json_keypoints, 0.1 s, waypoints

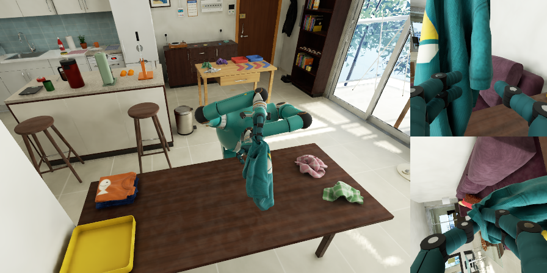R 643 -207 464, 85 -37 -37, -35 14 -93, 0, tips 0 -3 144, 12 10 147, -12 17 145. L 593 -212 295, 92 -39 0, -39 -92 0, 42, tips 0 30 145, 12 -29 146, -12 -29 147. Base. Camera 1263 -533 959, -80 15 -58, 21 98 -5
{"right": {"points": [541.0, -162.8, 508.4, 646.8, -208.1, 473.1, 639.9, -205.4, 454.5], "thumb": [0.0, -3.2, 144.3], "index": [11.5, 10.4, 146.6], "middle": [-11.5, 17.2, 145.2]}, "left": {"points": [482.3, -165.8, 295.1, 580.9, -240.8, 294.7, 604.8, -184.0, 294.8], "thumb": [0.0, 29.8, 145.2], "index": [11.5, -28.9, 146.3], "middle": [-11.5, -29.1, 146.7]}, "base": [0.0, 0.0, 0.000]}

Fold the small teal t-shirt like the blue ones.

{"right": {"points": [540.6, -163.0, 508.1, 646.7, -208.0, 473.3, 639.8, -205.4, 454.7], "thumb": [0.0, 5.3, 139.8], "index": [11.5, 1.0, 143.0], "middle": [-11.5, 12.8, 144.3]}, "left": {"points": [489.0, -169.0, 295.6, 587.4, -244.2, 294.6, 611.4, -187.8, 295.0], "thumb": [0.0, 29.4, 145.3], "index": [11.5, -29.3, 146.5], "middle": [-11.5, -28.6, 146.6]}, "base": [0.3, 0.7, 0.000]}
